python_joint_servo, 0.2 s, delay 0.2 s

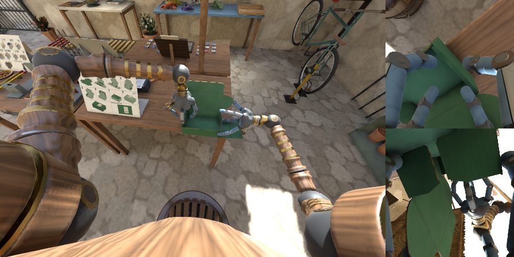R joints 75 36 -85 97 114 -67 -105, 644 -126 911, 16 98 -14, -43 19 88, 195, tips 0 -110 177, 114 0 177, 0 113 177, -114 0 177. L joints 38 94 -104 111 89 -75 -14, 619 114 919, 0 0 -100, -6 100 0, 68, tips 0 44 179, 44 0 179, 0 -44 179, -44 0 179. Torso joints 307. Base. Camera 106 8 1540, 56 6 -83, 10 -99 0
right.servo_j([1.305, 0.634, -1.489, 1.689, 1.997, -1.168, -1.828])
right.gripper.move(0.195)
right.move_thumb(0.000, -0.110, 0.177)
right.move_index(0.114, 0.000, 0.177)
right.move_middle(0.000, 0.113, 0.177)
right.move_ring(-0.114, 0.000, 0.177)
left.servo_j([0.664, 1.643, -1.811, 1.938, 1.550, -1.317, -0.242])
left.gripper.move(0.068)
left.move_thumb(0.000, 0.044, 0.179)
left.move_index(0.044, 0.000, 0.179)
left.move_middle(0.000, -0.044, 0.179)
left.move_ring(-0.044, 0.000, 0.179)
torso.move(0.307)
base.move(0.000, 0.000, 0.000)

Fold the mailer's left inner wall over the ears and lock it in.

right.servo_j([1.289, 0.649, -1.477, 1.697, 2.002, -1.170, -1.794])
right.move_thumb(0.000, -0.125, 0.172)
right.move_index(0.115, 0.000, 0.177)
right.move_middle(0.000, 0.115, 0.176)
right.move_ring(-0.115, 0.000, 0.176)
left.servo_j([0.646, 1.647, -1.784, 1.943, 1.569, -1.325, 0.055])
left.move_thumb(0.000, 0.043, 0.179)
left.move_ring(-0.045, 0.000, 0.180)
